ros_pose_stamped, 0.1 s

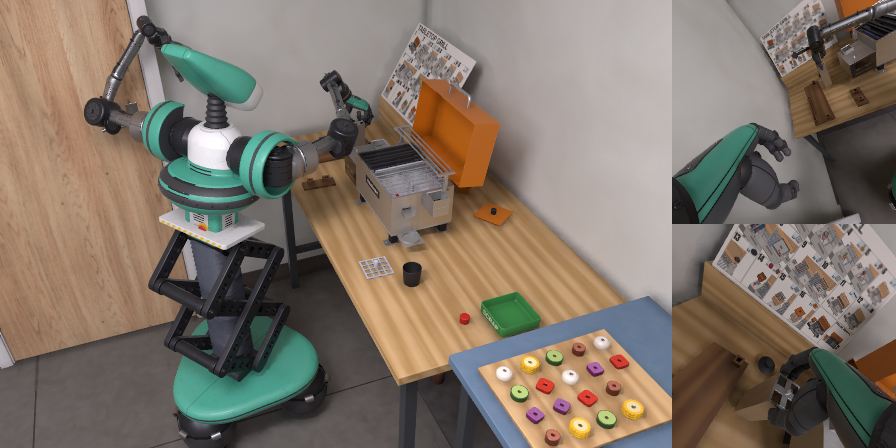R 690 -88 165, 0 0 -100, 79 -61 0, 38, tips 15 17 124, 24 70 125, 6 70 126, -10 40 59, -21 39 53. L 306 367 402, 0 0 -100, -94 34 0, 35, tips 15 -22 124, 24 -72 126, 6 -72 125, -10 -41 66, -22 -39 60. Base. Camera -1128 -1292 1265, 66 48 -58, 57 -82 -4
right_pose: {position: {x: 0.6897, y: -0.0877, z: 0.1650}, orientation: {x: -0.898, y: -0.439, z: 0.000, w: 0.002}}
right_gripper: {position: 0.0376}
right_thumb: {thumb_x: 0.0150, thumb_y: 0.0174, thumb_z: 0.1243}
right_index: {index_x: 0.0241, index_y: 0.0700, index_z: 0.1251}
right_middle: {middle_x: 0.0060, middle_y: 0.0701, middle_z: 0.1255}
right_ring: {ring_x: -0.0097, ring_y: 0.0405, ring_z: 0.0587}
right_little: {little_x: -0.0210, little_y: 0.0393, little_z: 0.0534}
left_pose: {position: {x: 0.3059, y: 0.3671, z: 0.4017}, orientation: {x: 0.576, y: -0.818, z: 0.001, w: 0.002}}
left_gripper: {position: 0.0353}
left_thumb: {thumb_x: 0.0153, thumb_y: -0.0215, thumb_z: 0.1243}
left_index: {index_x: 0.0238, index_y: -0.0719, index_z: 0.1257}
left_middle: {middle_x: 0.0063, middle_y: -0.0718, middle_z: 0.1254}
left_ring: {ring_x: -0.0102, ring_y: -0.0406, ring_z: 0.0663}
left_little: {little_x: -0.0216, little_y: -0.0387, little_z: 0.0595}
base: {forward: 0.0000, left: 0.0000, turn_left: 0.000}

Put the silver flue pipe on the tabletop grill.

right_pose: {position: {x: 0.6881, y: -0.0888, z: 0.1765}, orientation: {x: -0.898, y: -0.439, z: 0.000, w: 0.001}}
right_gripper: {position: 0.0230}
right_thumb: {thumb_x: 0.0188, thumb_y: 0.0571, thumb_z: 0.1112}
right_index: {index_x: 0.0215, index_y: 0.0505, index_z: 0.1191}
right_middle: {middle_x: 0.0053, middle_y: 0.0494, middle_z: 0.1173}
right_ring: {ring_x: -0.0097, ring_y: 0.0415, ring_z: 0.0567}
right_little: {little_x: -0.0210, little_y: 0.0403, little_z: 0.0514}
left_pose: {position: {x: 0.3054, y: 0.3670, z: 0.4019}, orientation: {x: 0.576, y: -0.818, z: 0.001, w: 0.002}}
left_gripper: {position: 0.0354}
left_thumb: {thumb_x: 0.0154, thumb_y: -0.0209, thumb_z: 0.1244}
left_index: {index_x: 0.0237, index_y: -0.0720, index_z: 0.1257}
left_middle: {middle_x: 0.0063, middle_y: -0.0719, middle_z: 0.1253}
left_ring: {ring_x: -0.0102, ring_y: -0.0407, ring_z: 0.0658}
left_little: {little_x: -0.0213, little_y: -0.0387, little_z: 0.0596}
base: {forward: 0.0000, left: 0.0002, turn_left: 0.000}
